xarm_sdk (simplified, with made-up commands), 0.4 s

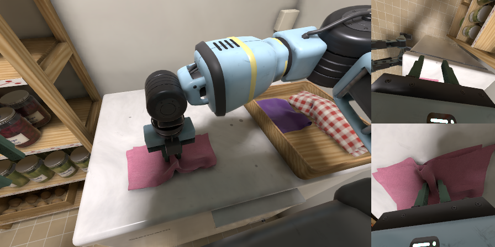R 432 -42 15, 0 0 -100, 0 -100 0, 24. L 419 262 131, 0 0 -100, 100 -1 0, 44. Base. Camera 212 -21 391, 65 -18 -74, -26 -96 0
right.set_servo_cartesian([431.8, -42.2, 14.8, -179.9, 0.1, -0.1])
right.set_gripper_position(187)
left.set_servo_cartesian([419.1, 262.3, 130.9, -180.0, 0.1, 89.6])
left.set_gripper_position(343)
base.move(0.0, 0.0, 0.0)

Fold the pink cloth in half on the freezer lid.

right.set_servo_cartesian([431.7, -42.4, 9.6, -179.9, 0.1, 0.4])
left.set_servo_cartesian([419.2, 262.3, 130.8, -180.0, 0.1, 89.6])
base.move(0.0, -0.1, 0.0)
